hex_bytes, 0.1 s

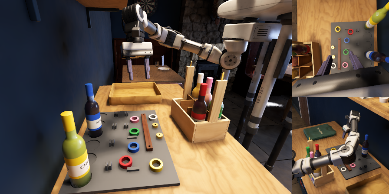R -21 151 537, 12 93 -34, -95 0 -32, 52. Base. Camera 427, 1 40 92, 100 -2 0

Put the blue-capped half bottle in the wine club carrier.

7D48C07F079C8048D2860800800800
